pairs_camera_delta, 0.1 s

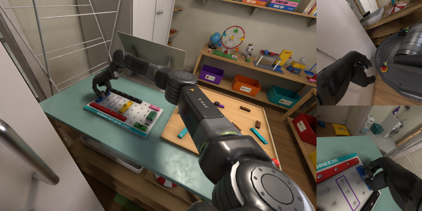R -287 -61 687, -16 73 67, -99 -8 -15, 11, tips 14 34 123, 27 59 124, 4 62 125, -10 43 56, -22 42 51. L -247 789 289, -5 63 77, 19 77 -62, 31, tips 15 -23 124, 21 -70 126, 4 -70 125, -12 -71 122, -28 -73 109. Base. Head -45 34. Camera 1246, 14 -74 -66

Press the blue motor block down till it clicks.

R: position x=+3 y=+4 z=+3 rotation rx=-0.6 ry=+0.7 rz=-1.2 grip=-11 thumb thumb_x=+4 thumb_y=+26 thumb_z=-12 index index_x=-5 index_y=-12 index_z=-5 middle middle_x=+1 middle_y=-15 middle_z=-7 ring ring_x=+0 ring_y=+0 ring_z=+0 little little_x=+1 little_y=-1 little_z=+0 | L: position x=+0 y=+0 z=+0 rotation rx=-0.2 ry=+0.0 rz=-0.1 grip=-1 thumb thumb_x=+0 thumb_y=+0 thumb_z=+0 index index_x=+0 index_y=+0 index_z=+0 middle middle_x=+0 middle_y=+0 middle_z=+0 little little_x=+0 little_y=-1 little_z=+0
